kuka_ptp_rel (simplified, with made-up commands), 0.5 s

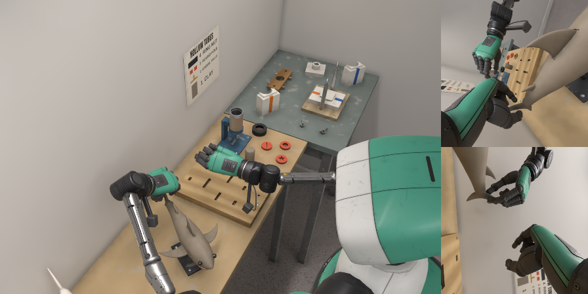R joints 34 43 -46 114 -27 -38 25, 609 -133 171, 88 -26 -39, 45 72 53, 16, tips 15 25 125, 15 68 125, 6 43 74, -10 40 66, -21 39 60. L joints 64 14 -36 63 77 -81 -87, 617 27 131, 37 -18 -91, 31 95 -6, 11, tips 15 -29 124, 15 -65 125, 6 -44 73, -10 -41 66, -21 -39 59. Torso joints 274. Base. Camera -6 491 1056, 48 -54 -69, -75 -66 -1

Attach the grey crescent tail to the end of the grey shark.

R: PTP_REL {A1 -0.03, A2 0.03, A3 0.03, A4 -0.02, A5 -0.01, A6 0.05, A7 0.05}
R: GRIP(15.4)
L: PTP_REL {A1 2.48, A2 2.04, A3 1.86, A4 6.46, A5 1.43, A6 -5.03, A7 6.65}
L: GRIP(11.0)
L: SET_thumb({thumb_x 0.0, thumb_y 2.6, thumb_z 0.0})
L: SET_index({index_x 0.1, index_y -1.7, index_z 0.0})
L: SET_middle({middle_x 0.1, middle_y 0.2, middle_z 0.9})
L: SET_ring({ring_x 0.0, ring_y 1.0, ring_z 0.2})
